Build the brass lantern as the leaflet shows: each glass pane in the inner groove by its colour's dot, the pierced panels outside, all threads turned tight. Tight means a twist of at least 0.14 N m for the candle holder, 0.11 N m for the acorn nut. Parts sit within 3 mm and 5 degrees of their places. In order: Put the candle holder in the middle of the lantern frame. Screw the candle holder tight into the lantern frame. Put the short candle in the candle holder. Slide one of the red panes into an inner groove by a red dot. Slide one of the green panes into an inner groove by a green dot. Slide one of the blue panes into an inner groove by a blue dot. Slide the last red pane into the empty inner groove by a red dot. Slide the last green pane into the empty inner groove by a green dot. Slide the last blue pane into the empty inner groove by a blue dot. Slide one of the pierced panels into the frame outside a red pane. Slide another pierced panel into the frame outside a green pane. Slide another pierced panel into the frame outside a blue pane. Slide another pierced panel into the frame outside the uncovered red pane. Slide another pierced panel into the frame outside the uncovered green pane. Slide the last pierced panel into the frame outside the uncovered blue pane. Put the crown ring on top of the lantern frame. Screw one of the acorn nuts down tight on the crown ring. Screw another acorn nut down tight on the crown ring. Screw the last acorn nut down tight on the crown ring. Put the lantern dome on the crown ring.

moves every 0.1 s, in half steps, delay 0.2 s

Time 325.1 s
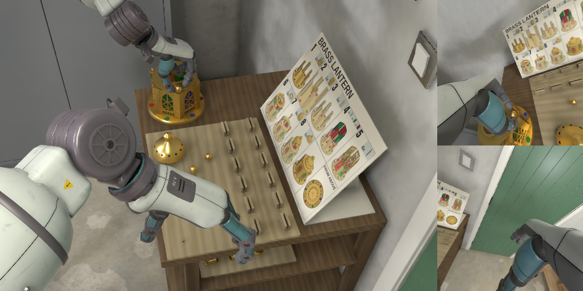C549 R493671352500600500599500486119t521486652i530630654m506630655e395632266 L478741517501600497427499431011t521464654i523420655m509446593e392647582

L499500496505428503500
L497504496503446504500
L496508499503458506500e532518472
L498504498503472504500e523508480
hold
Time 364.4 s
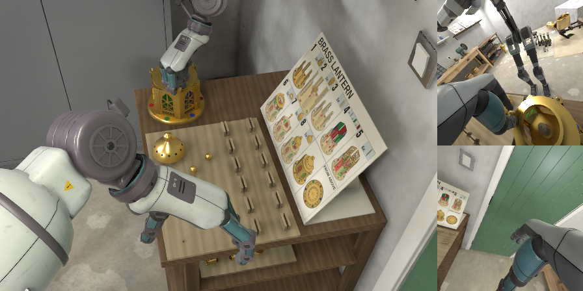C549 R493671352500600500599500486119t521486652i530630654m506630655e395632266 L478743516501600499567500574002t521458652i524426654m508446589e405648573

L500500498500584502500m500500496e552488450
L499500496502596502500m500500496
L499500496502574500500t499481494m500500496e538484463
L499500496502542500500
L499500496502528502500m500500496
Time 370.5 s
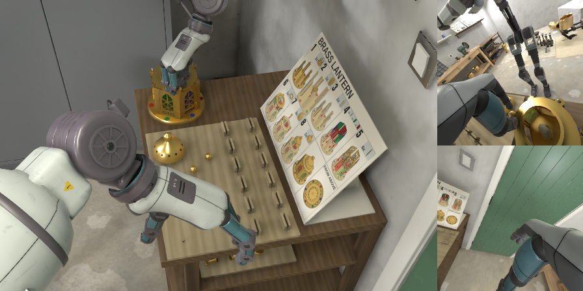C549 R493671352500600500599500486119t521486652i530630654m506630655e395632266 L478742516500600500555500584010t522464653i523420655m509446590e403648575

hold
Lt499499500i500501500
L500502502500498498500t499496500i500504500
L500504502
Lt500496500i501505500
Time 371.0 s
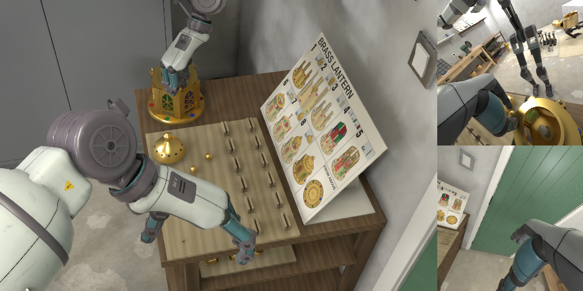C549 R493671352500600500599500486119t521486652i530630654m506630655e395632266 L479743516501600499554500584007t521462653i523423655m509446592e402647576

L500502500500502500500t500497500i500505500
L500500500500506500500t500501500i500501500
L500500500500510500500t501494498i501508497m500500499
L502502500500520500500t502486495i503515494m500500496
L502500500500534500500t502480494i503520493
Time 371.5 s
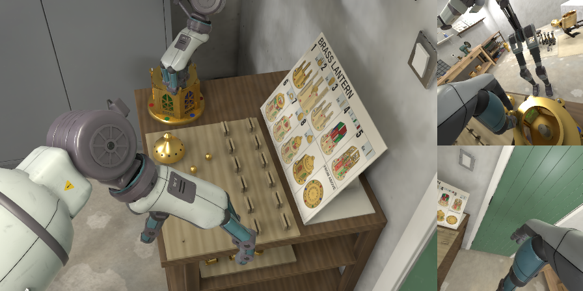C549 R493671352500600500599500486119t521486652i530630654m506630655e395632266 L478743516501600499559500581003t522459653i524425655m509446592e403648575

L500500500502550500500t501482494m500500496e537494469
L500500500502564500500m500500496
L500500498502584500500m500500496e552488450
L500502498502594500500m500500496
L500502498502572502500e538484461
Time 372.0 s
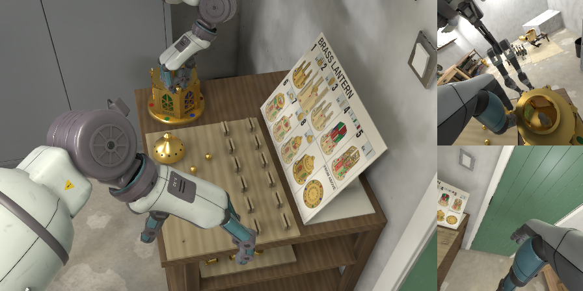C549 R493671352500600500599500486119t521486652i530630654m506630655e395632266 L478743516502600498591499542001t524457652i524426655m509446586e412647567

L500502498502544502500t497484495i503519493m500500496
L501502496502530500500
L499502496502524500500
L499502496502514500500t495484495m500499498
hold
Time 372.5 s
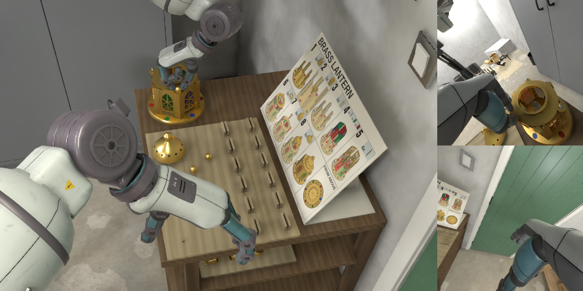C549 R493671353500600500599500486119t521486652i530630654m506630655e395632266 L478743516502600499600498498000t526457652i524428654m509446581e417644561

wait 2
Lt496488496i502513495
L501504494t499496499i501505499
Lt500501500i500499500
hold
Lt499501500
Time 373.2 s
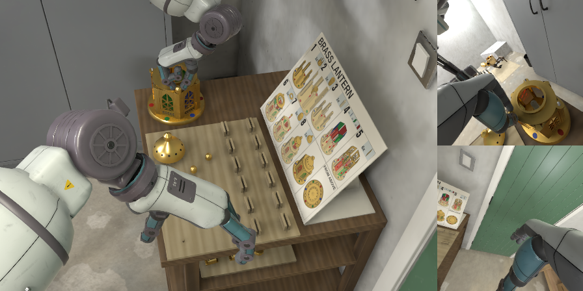C549 R493671352500600500599500486119t521486652i530630654m506630655e395632266 L478743516502600499600498496001t526457653i524427655m509445579e418644561

Lt499501500i500500499
Lt499502500i500498500
Lt498507500i499493500m500501503
Lt496510500i498490500m500503505
Lt496507500m500501508
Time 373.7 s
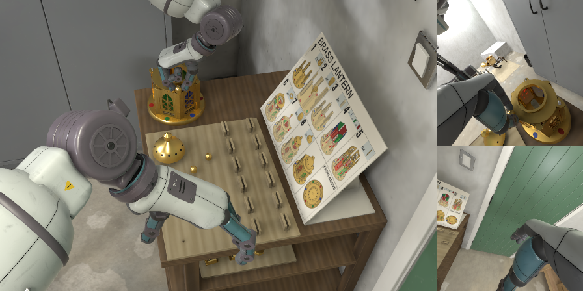C549 R493671352500600500599500486119t521486652i530630654m506630655e395632266 L478743516502600499600498496006t526460653i524423654m509445579e418644561

Li499497500m500500508
Lm500499507
Lm500500503
Li500501500m499500503
L500496500m499499502
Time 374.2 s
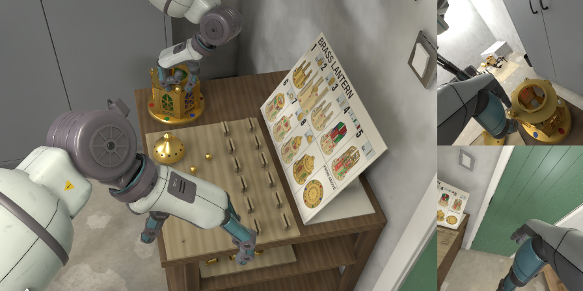C549 R493671352500600500599500486119t521486652i530630654m506630655e395632266 L478743516502600499600498496018t522469653i523415654m509446590e418644561

L500482500m500499502
L500464500500498500500
L501454496500482500500e495476507
L506454489500462500500e492480510
L509472484498442500500e486498515
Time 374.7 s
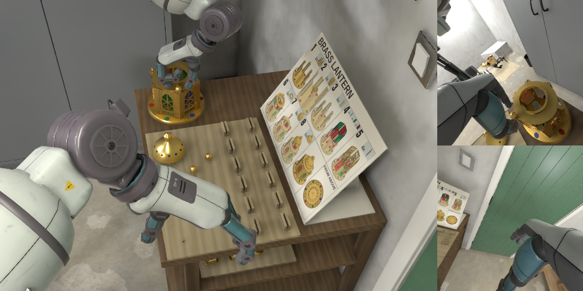C549 R493671352500600500599500486119t521486652i530630654m506630655e395632266 L478738515502600499600498499018t522469653i523416654m509446593e417641562

L511492482498428500500e481512522
L513502480498418502500e474516527
L514502477498414500500e467512534
L514498477498414498500e458506540
L510500476498416498500e453506543
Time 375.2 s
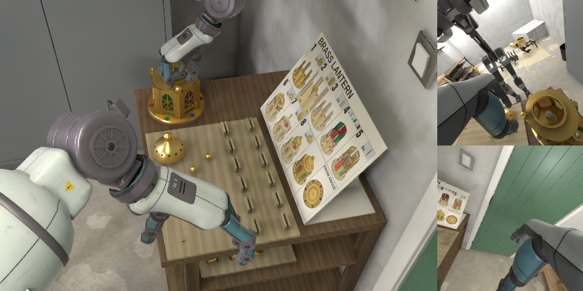C549 R494671352500600500599500486119t521486652i530630654m506630655e395632266 L482732510501600501577499564018t522469653i523416654m509446593e411642568

L512500476496414499500e447502544
L512506476496414499500e447498544
L512512478497414496500e448492542
L512516478497416496500e453484535
L514512477497418496500e464470525
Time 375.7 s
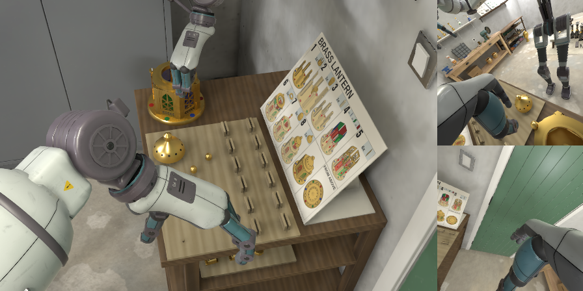C549 R493671352500600500599500486119t521486652i530630654m506630655e395632266 L485733504500600501515499599018t522469653i523416654m509446593e399641578

L510514476497422496500e480454512
L506516479497434496500e494446501
L507510484497450496500e510436488
L508510486498458498500
L508510486500458498500
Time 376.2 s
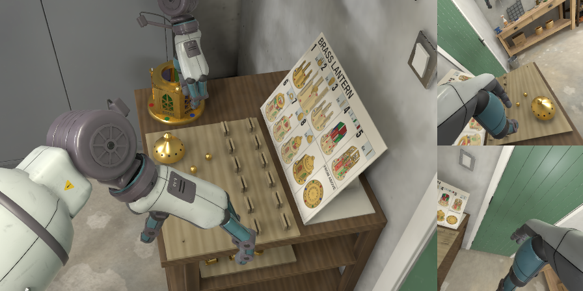C549 R493671352500600500599500486119t521486652i530630654m506630655e395632266 L488736498500600500448500585018t522469653i523416654m509446593e397627579

L507506493501464496500e552386426
L503504495502476498500e541410434
L497506492500484500500e521464468
L499506494500484502500e497516509
L506502499500482500500e480546536
